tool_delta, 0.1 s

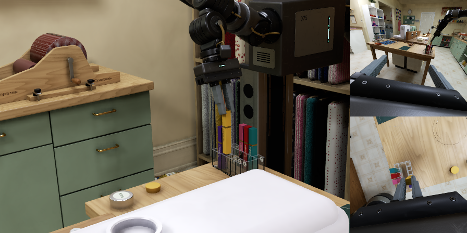R 112 363 1232, 18 93 -31, -87 0 -50, 15. L 725 307 1613, -55 7 -83, -81 16 56, 110. Camera 534, -1 29 96, 100 5 0

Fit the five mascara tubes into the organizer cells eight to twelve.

R505489489500500500485 L500500500
